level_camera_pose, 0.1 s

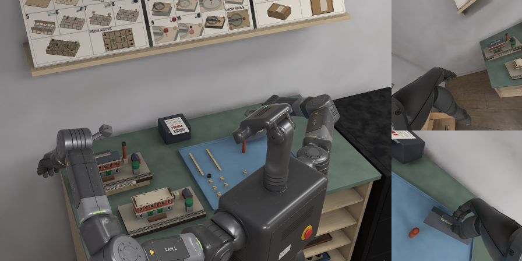R 275 1390 1847, 0 100 0, -36 0 93, 7, tips 15 36 125, 24 57 126, 6 58 125, -10 40 58, -21 40 53. L -334 953 1035, 0 100 0, 71 0 -71, 96, tips 15 12 123, 21 -106 124, 4 -106 125, -13 -107 122, -28 -104 102. Base. Camera 1454, 1 60 80, 100 -1 0
R569847712500600500464500593007t500500500i500500500m500500500r500500500l500500500 L417738509500600500571500429096t500500500i500500500m500500500r500500500l500500500 B500500500

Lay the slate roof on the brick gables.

R569847712500600500464500593000t503522491i498489496m500490496r499501499l500501499
